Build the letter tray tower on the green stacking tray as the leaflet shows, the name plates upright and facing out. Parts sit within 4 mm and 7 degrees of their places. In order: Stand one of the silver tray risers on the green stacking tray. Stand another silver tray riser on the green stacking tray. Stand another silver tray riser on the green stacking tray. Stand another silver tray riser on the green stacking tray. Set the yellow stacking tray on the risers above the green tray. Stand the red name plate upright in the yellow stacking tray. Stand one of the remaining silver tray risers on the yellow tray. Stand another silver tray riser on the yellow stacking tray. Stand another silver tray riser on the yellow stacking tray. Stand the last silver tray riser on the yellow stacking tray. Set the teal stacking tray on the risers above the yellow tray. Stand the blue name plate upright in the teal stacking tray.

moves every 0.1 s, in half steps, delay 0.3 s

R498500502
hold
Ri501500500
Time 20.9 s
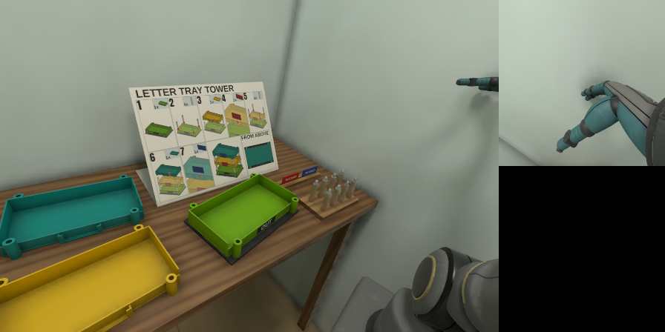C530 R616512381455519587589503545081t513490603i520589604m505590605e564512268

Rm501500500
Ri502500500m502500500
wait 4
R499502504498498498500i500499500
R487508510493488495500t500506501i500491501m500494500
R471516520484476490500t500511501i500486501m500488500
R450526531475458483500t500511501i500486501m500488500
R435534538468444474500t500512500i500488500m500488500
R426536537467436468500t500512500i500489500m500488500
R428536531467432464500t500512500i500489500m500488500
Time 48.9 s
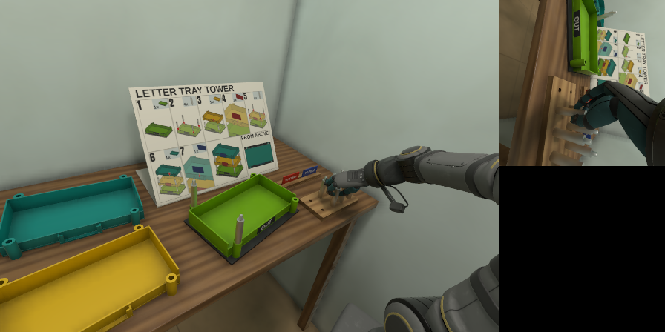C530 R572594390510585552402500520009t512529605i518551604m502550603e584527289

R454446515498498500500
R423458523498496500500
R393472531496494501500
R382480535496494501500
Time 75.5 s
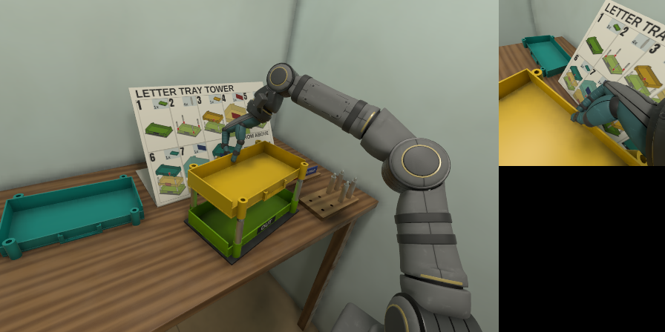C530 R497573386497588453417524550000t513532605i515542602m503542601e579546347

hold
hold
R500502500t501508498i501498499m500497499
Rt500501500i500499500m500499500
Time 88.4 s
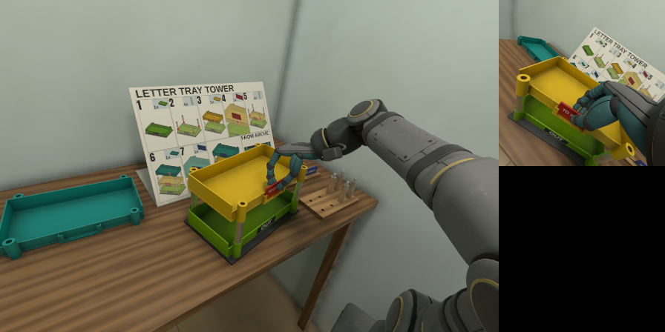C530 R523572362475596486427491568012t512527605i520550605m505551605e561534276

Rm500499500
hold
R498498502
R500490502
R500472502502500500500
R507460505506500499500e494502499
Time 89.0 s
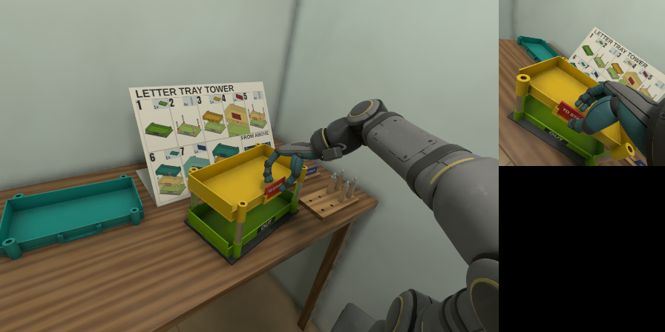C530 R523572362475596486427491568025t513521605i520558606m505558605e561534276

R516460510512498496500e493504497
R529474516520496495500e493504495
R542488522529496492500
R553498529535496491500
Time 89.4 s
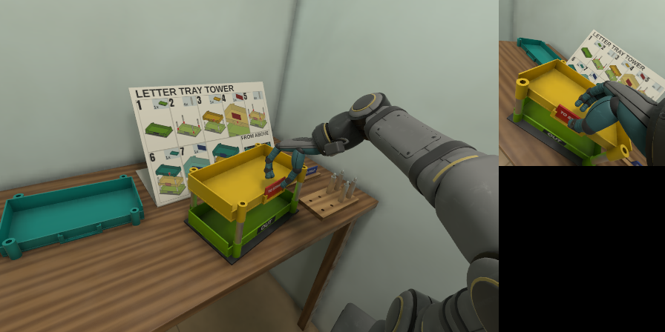C530 R524569362475596486427491568025t513521605i520558606m505558605e561534276

R559502532539496490500
R561504534541494490500
R561504534543494490500e500508486
R563504533543494488500
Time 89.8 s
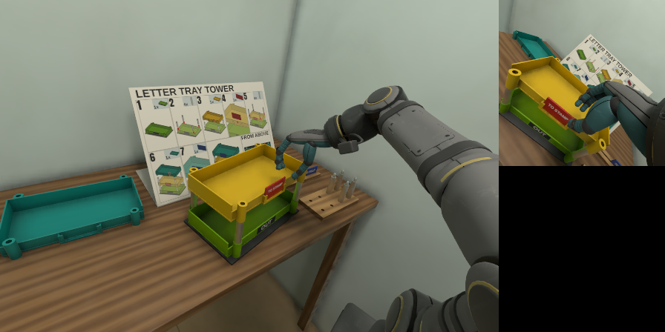C530 R530565366479598501425483564025t513521605i520558606m505558605e560535274

R566504535543496488500
R572506540538494484500
R584508549531492477500
R595508557522490469500e519472550
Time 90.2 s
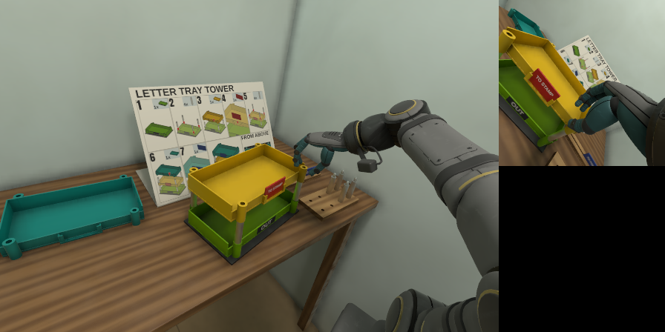C530 R541566373484595526422472555025t513521605i520558606m505558605e561536272

R602506562511490462500e522468568
R602510564504490461500e527468575
R600518564500492460500
R589536556501492464500
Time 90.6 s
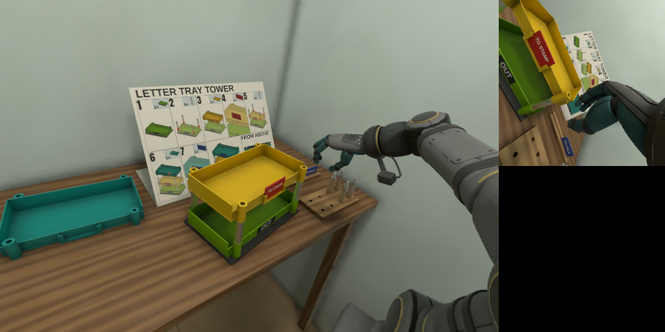C530 R556567381494589544415472545025t513521605i520558606m505558605e564533275

R567560543504494469500
R542572526505494477500
R520568513
R507548505503498493500
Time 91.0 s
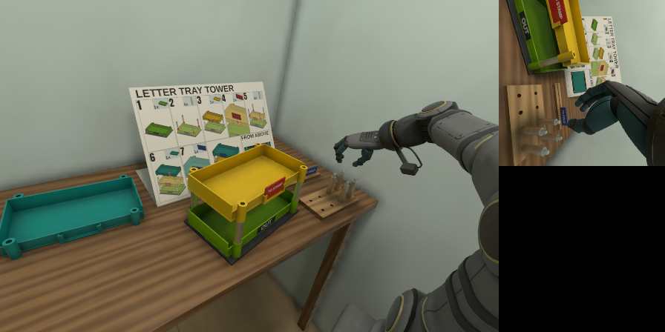C530 R574570393512588546409492540025t513521605i520558606m505557605e570528289

R500526500
hold
hold
R500500502
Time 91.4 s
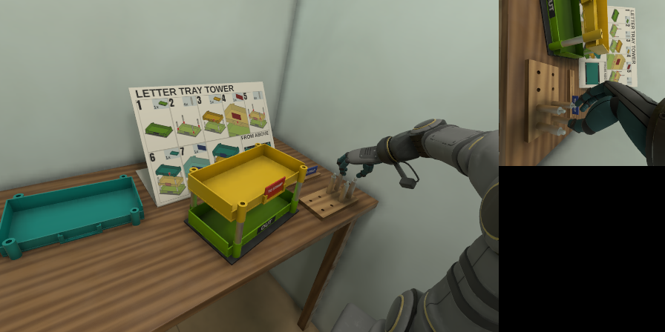C530 R580581396519585549407500537025t513521605i520558606m505557605e573527292

hold
R500506502
R498518502
R498534500
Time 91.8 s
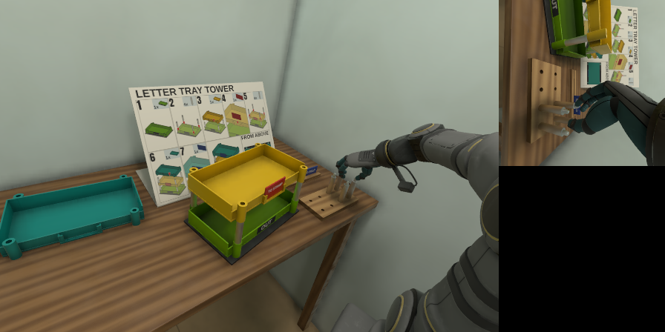C530 R580582396520585549407500537025t513521605i520558606m505557605e573527292

R498548500
R500552500
R500546500
R500532502
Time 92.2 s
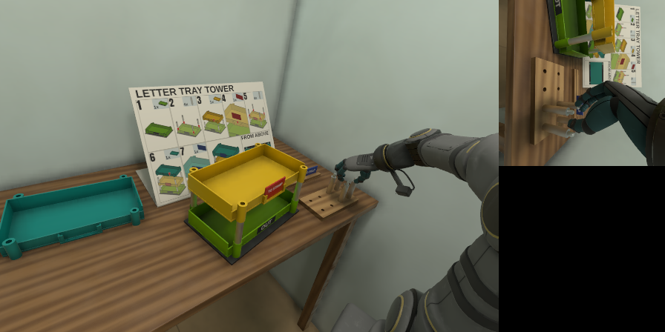C530 R580586396520585549407500537025t513521605i520558606m505557605e573527293

hold
hold
hold
Rt500505500i498497500m499497501
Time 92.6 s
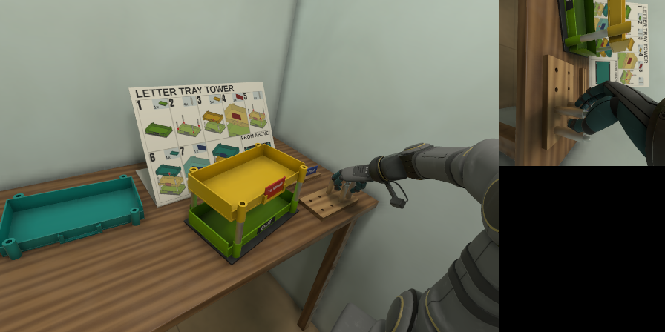C530 R580593396520585549407500537025t513521605i520558606m505557605e575527295

Ri499495499m499495499
Rt500506500m499495498
Rt500506500i500495499m499495498
Rt501506499i500496499m499495498
R500500500t501507499i499496499
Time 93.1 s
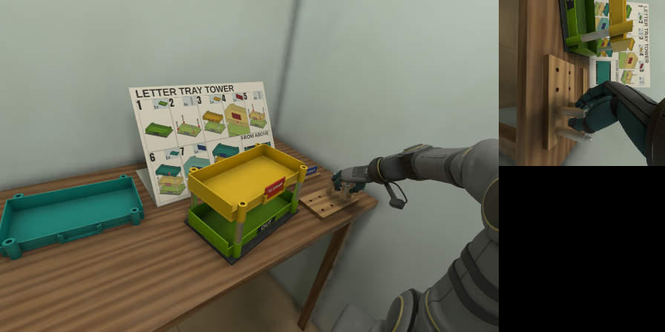C530 R580594396520585549407500537019t513524605i519556605m504555605e575527295

Rt501508498i499496499m500496499
Rt500508498m500496499
Rt500508498
Rt499508498
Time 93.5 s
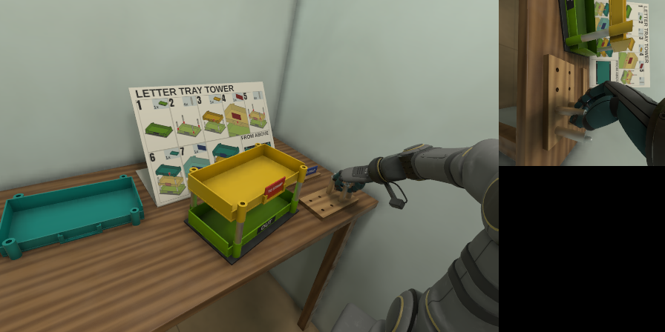C530 R580594396520585549407500537011t513528605i519552605m503550603e575527295

hold
Rt499509498
hold
R498498502
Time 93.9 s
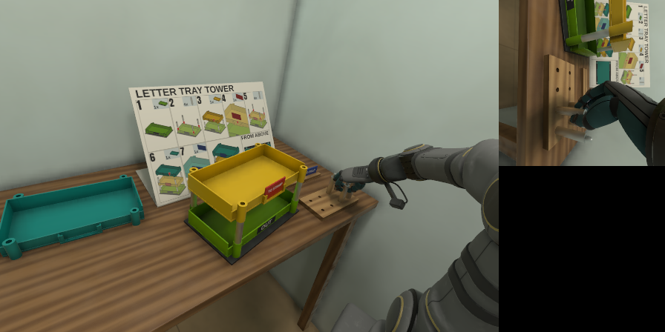C530 R580594396520585549407500537009t513529605i518552605m503549603e575527295

R498482502
R498462502
R500430500500498500500e484502486
R500404500500494500500e482504488
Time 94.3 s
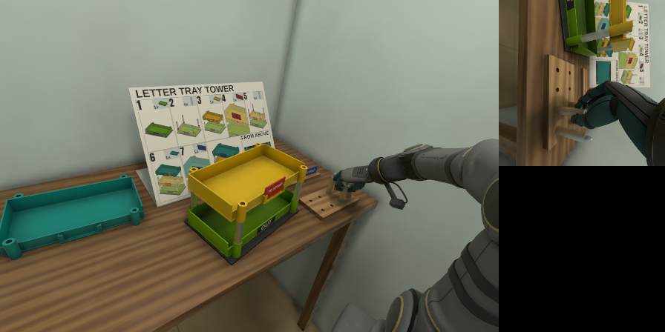C530 R580594396520585549407500537008t512530605i518552605m503549603e575527295

R500384500500492500500
R500374502500490500500
R496370501498490500500
R486376498498490500500
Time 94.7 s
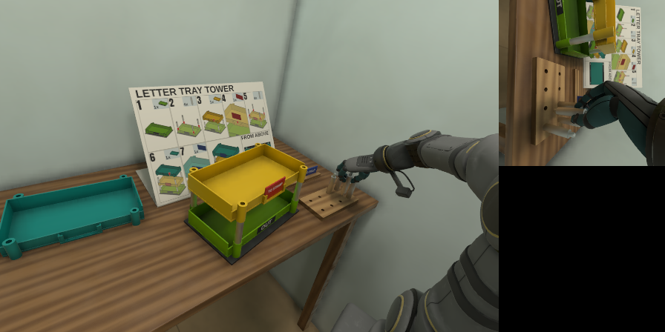C530 R580583396519585550407500536008t512530605i518552605m503549603e573527293

R460398490498486500500
R433424481498484500500
R403456473498482500500e483504482
R386480468498480500500e476506475
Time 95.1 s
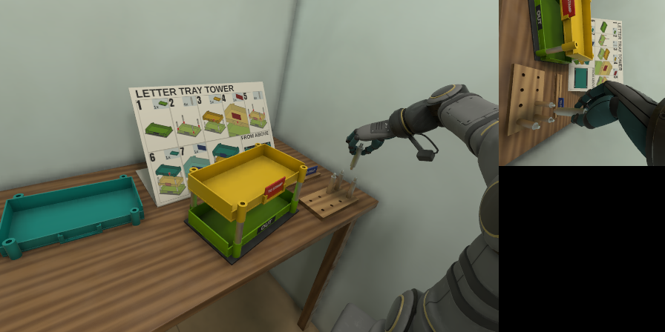C530 R579561396516585550405500530008t512530605i518552605m503549603e573527293

R376496465498480502500
R374500466498480502500
R374500466498480500500
R374500466498480500500
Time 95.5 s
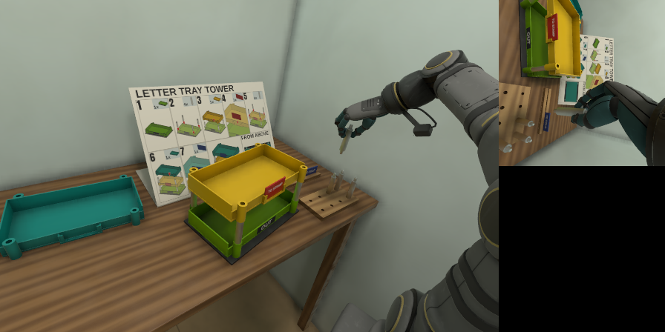C530 R564551391511586550402501520008t512530605i518552605m503549603e571528291

R374500466498480500500e493504491
R374500466498480500500e493502497
R374500466498480500500e495500505
R376500463496480503500e500496514
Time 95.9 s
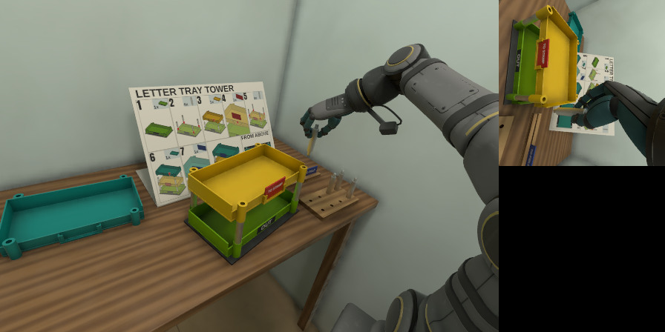C530 R542551385505586550400501508008t512530605i518552605m503549603e569529286

R376500465496480503500e503494522
R376500465498478502500e505494534
R374500468498480500500e509492549
R376502467498480500500e516492566
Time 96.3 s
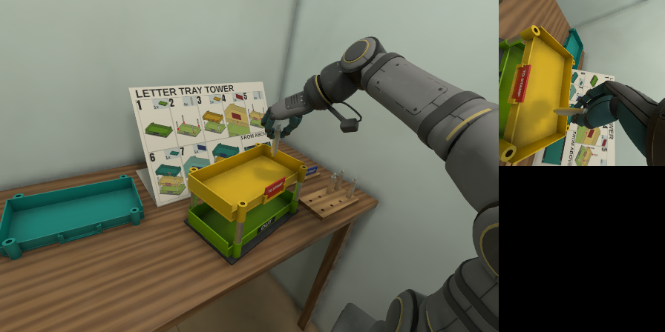C530 R519551378499587549400501496008t512530605i518552605m503549603e568529287

R389504470498482500500e533490592
R405502473498484502500e554498626
R420504479499486504500
R436512487501490504500
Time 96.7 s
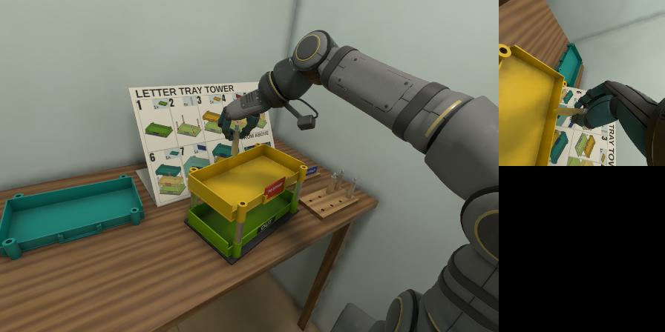C530 R497551371494588547401501484008t511530605i518552605m503549603e570528295

R454520490500492502500
R477516495
hold
hold
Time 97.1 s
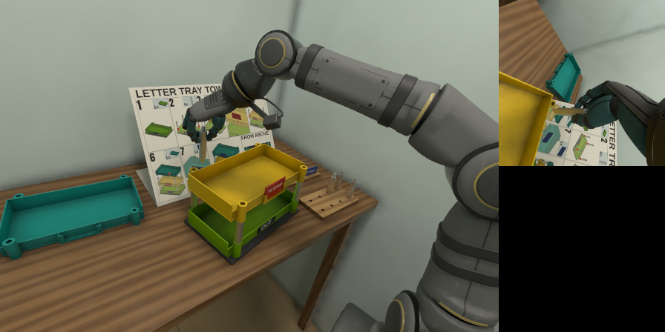C530 R482552367489588546403500475008t511530605i518552605m503549603e577528314

hold
hold
R500500502
R500502502498500500500
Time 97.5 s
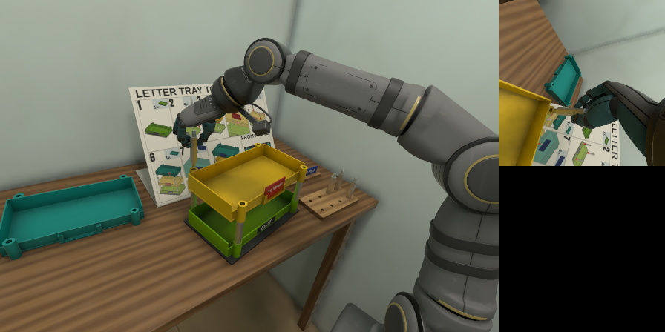C530 R479555366488588546404500474008t511530605i518552605m503549603e576529317

R500504502494500499500
R500506502
R500508502
R500510500
R500510500
R500512500
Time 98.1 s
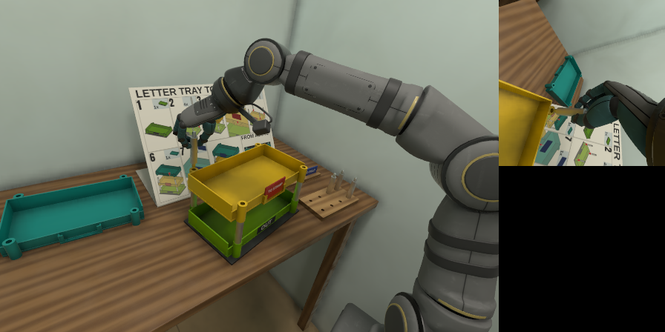C530 R479555366488589543404500474008t511530605i518552605m503549603e576529318

R500512502
R500514502
R500512502
hold
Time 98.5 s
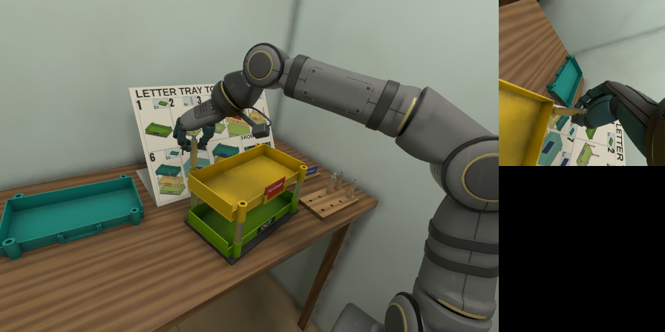C530 R479557366488589543404500474008t511530605i518552605m503549603e576529318

hold
hold
Rt500507498m500497499
Rt500503499i500499499m500499499
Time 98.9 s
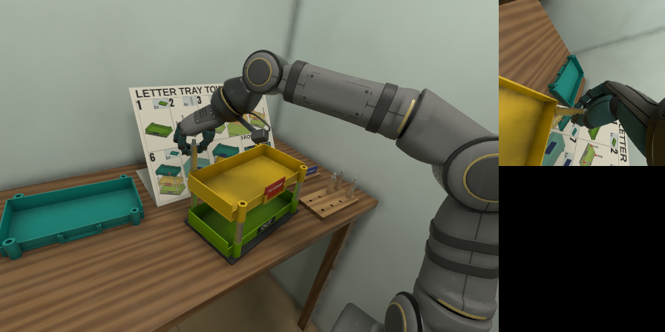C530 R479559366488589543404500474008t511530605i518552605m503549603e576529317

Rt500499500i500501500m500501500
R500494502t500499500i500501500
R500476502t500498500i500502500m500502500
R500456502t500498500i500502500m500503500
R500436500t500495499i500505500m500505500
R502428502t501492499i501505500m501506501
R522444509502504500500t501494500i501503501
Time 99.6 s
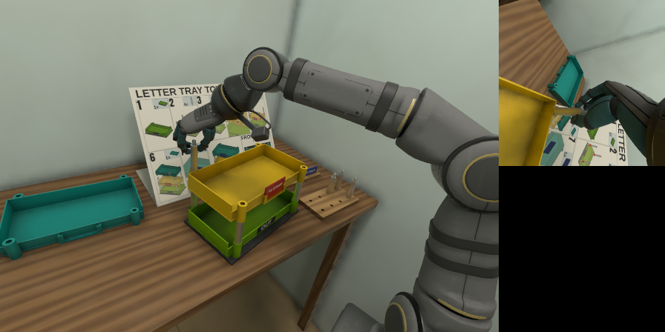C530 R479557366488589543404500474012t511528605i518554605m503551603e576529318

R545468518502508500500t501496500i501500500m502502501
R573496528504512501500i501499500m502501501
R590518538504516501500e476482364
R604532546507520503500e455492353
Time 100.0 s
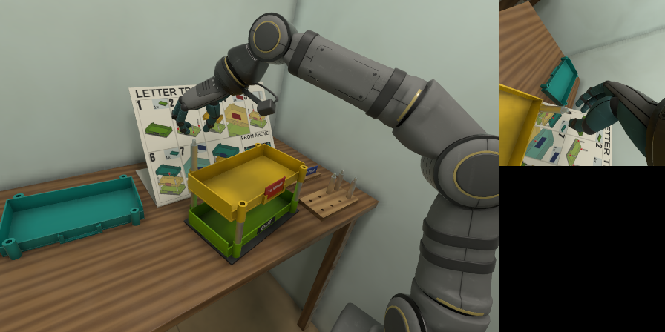C530 R481547367489589544403500475024t512521605i519559605m504557604e575530320

R612530549509522505500e456504379
R618524546509520507500e478510416
R620526547509520505500e490510443
R618530548507520503500e495508462
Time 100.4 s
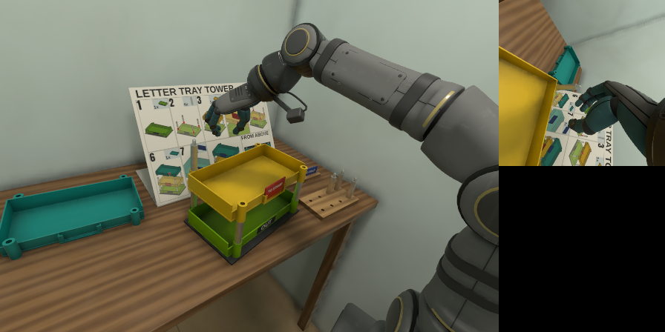C530 R497550374492588548401500484024t512521604i520558605m505557605e572527301

R618532548506522501500
R618534548504522499500
R618532548502522500500
R618532550500520498500
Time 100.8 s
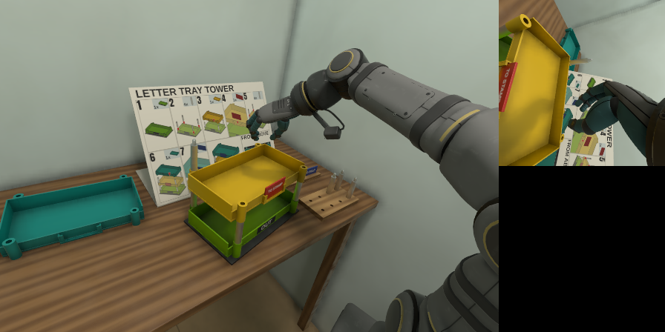C530 R518554382495585553400496496024t512521604i520558605m505557605e570528288

R616532550497520496500
R616532550497520496500e508494529
R616532550497522496500e509494533
R616534548497522496500
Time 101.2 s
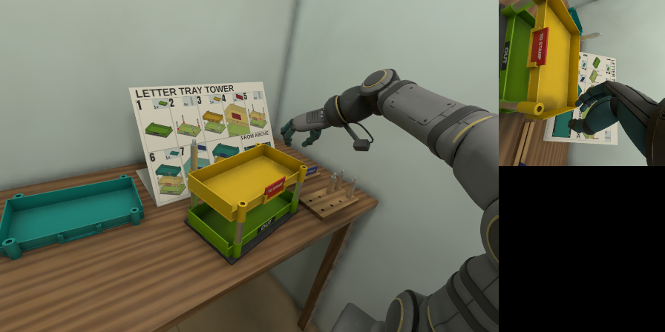C530 R539560390502584554400496509024t512521604i520558605m505557605e571528287

R614540548497522494500
R599556540497518496500
R578574533499516496500
R550576521500512498500
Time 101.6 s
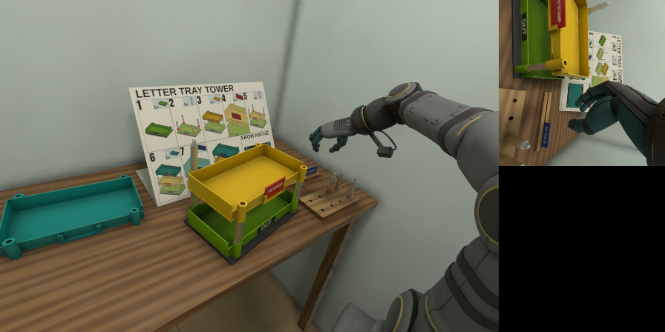C530 R560566399510585552402498522024t512521604i520558605m505557605e573527293

R524564511
R509540505
hold
hold
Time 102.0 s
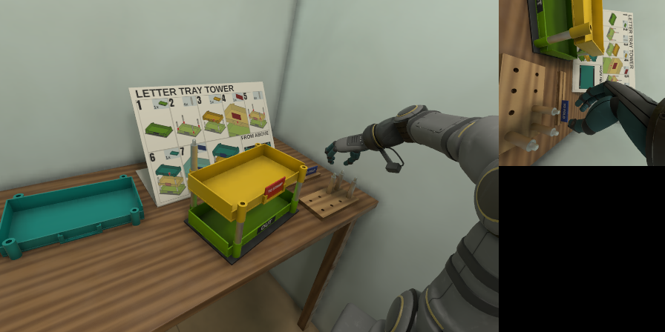C530 R573577404516585550405500530024t512521604i520558605m505557605e577526299

R498500500
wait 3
R498514502
R496530503
R496546503
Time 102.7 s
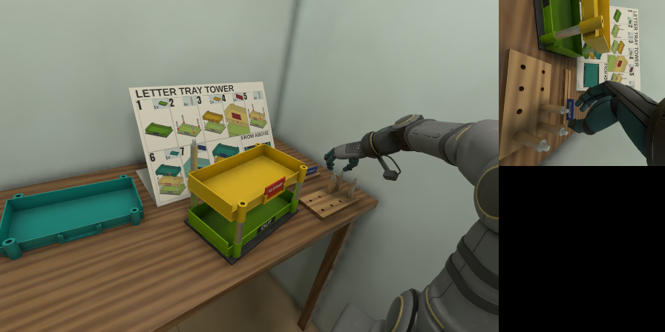C530 R574582405517585550405500531024t512521604i520558605m505557605e577526300

R498554500
R500548500
R500538500
R498522500
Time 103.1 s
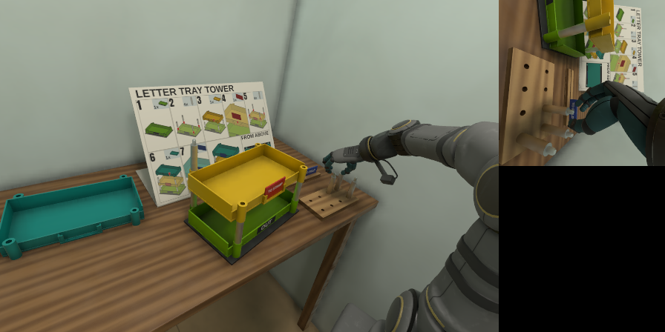C530 R573586405517585550405500531024t512521604i520558605m505557605e578526301

hold
hold
hold
R500500502t501504500i498498500m499497500
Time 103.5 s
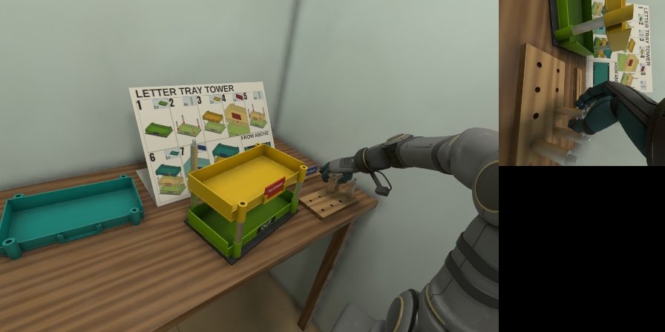C530 R573593405516585550405500531024t512521604i520558605m505557605e579526303

Rt500505500i499497500m499495498
Rt500505500i499497500
Rt500505500i500496500m499495499
Rt501506499i500496499m499496499
Rt501506499i500496499m499496499
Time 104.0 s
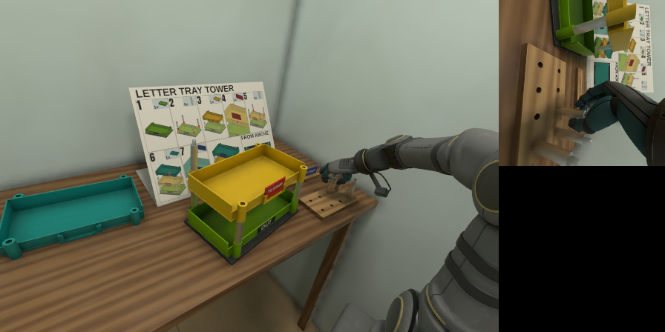C530 R573593405517585550405500531020t513523604i519556605m505555605e579526303

Rt501506499i499496499m500496498
Rt500506499m500495498
Rt499507499
Rt499508498
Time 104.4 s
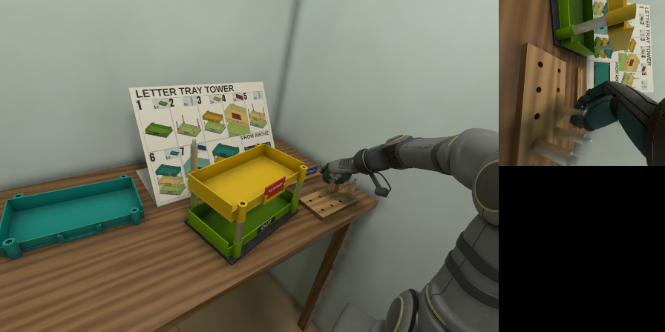C530 R573593405517585550405500531011t513528604i519552604m504551603e579526303

hold
Rt499509498
hold
R500498500
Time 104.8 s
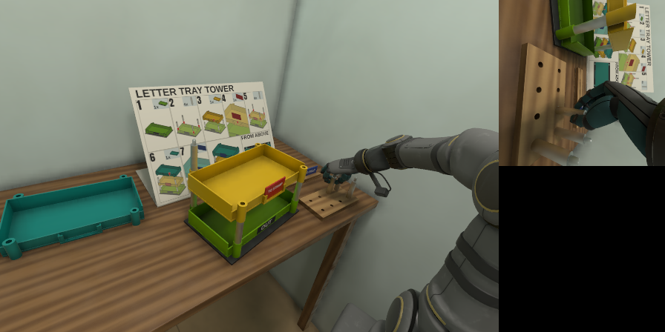C530 R573593405517585550405500531009t513529605i518552604m503550603e579526303

R500482500
R504464497
R518438483500498500500
R536422467500496500500
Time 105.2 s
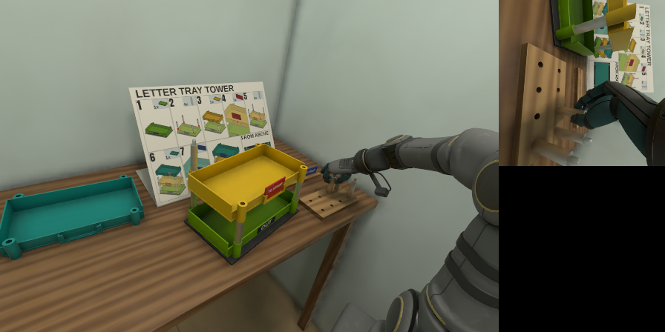C530 R573593405517585550405500531009t512530605i518552605m503550603e579526303

R547410449500492500500e472502460
R544408437498488500500
R512418430498484500500
R475432427496480501500
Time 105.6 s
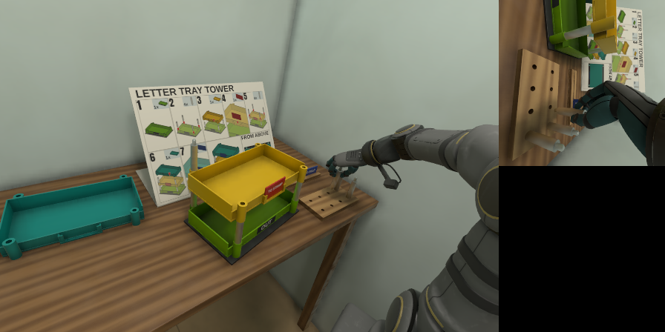C530 R576584402516585551405500530009t512530605i518552605m503550603e577526299

R433450427496478501500
R407462429496478501500e463520441
R393472429496476501500e463524439
R389474429496476501500e467526440
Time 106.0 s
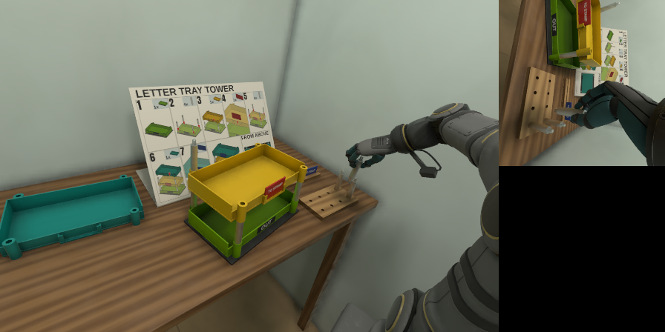C530 R579570390512585551402500522009t512530605i518552605m503550603e572527290

R387476429496476501500e478526443
R387474429496476501500e484526446
R387474429496476501500e489526451
R387474429496474501500e494524456
